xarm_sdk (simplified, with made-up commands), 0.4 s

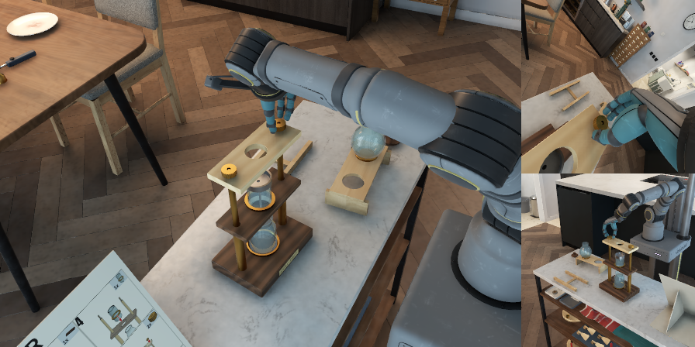R 479 -10 309, 0 0 -100, 13 -99 0, 30, tips 13 18 105, 17 62 106, 3 60 105. Base. Camera 117 589 843, 41 -60 -69, -85 -52 -5
arm.set_servo_cartesian([479.2, -10.2, 309.2, -179.8, -0.2, 7.2])
arm.set_gripper_position(319)
arm.move_thumb(13.1, 18.1, 104.8)
arm.move_index(17.3, 62.0, 105.5)
arm.move_middle(3.0, 59.8, 105.2)
base.move(0.0, 0.0, 0.0)

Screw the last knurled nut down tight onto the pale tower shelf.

arm.set_servo_cartesian([479.2, -7.4, 310.2, -180.1, -0.2, 67.1])
arm.set_gripper_position(353)
arm.move_thumb(13.2, 16.3, 104.7)
arm.move_index(17.3, 62.3, 105.5)
arm.move_middle(3.0, 61.7, 105.2)
base.move(0.1, -0.2, 0.0)
